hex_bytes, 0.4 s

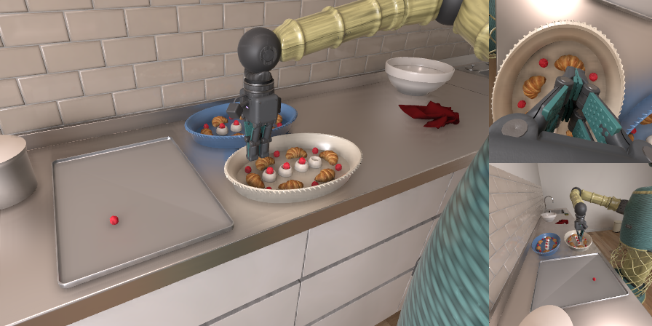R 35 382 670, 2 100 0, -46 0 89, 0. Base. Camera 475, 0 53 85, 100 -1 0

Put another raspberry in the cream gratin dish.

CB78087ED800800800FFA7FF8007FD
